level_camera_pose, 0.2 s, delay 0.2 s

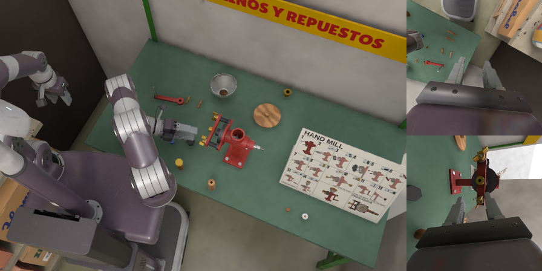R -97 1353 611, 95 30 -8, 31 -95 6, 46. L -548 1132 652, 0 100 -1, -98 0 18, 42. Base. Camera 1515, -4 91 41, 100 4 0
R476838403595530492531405506046 L363783413500600499402500518042 B500500500

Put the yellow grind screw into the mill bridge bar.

R475839404586548518533422553046
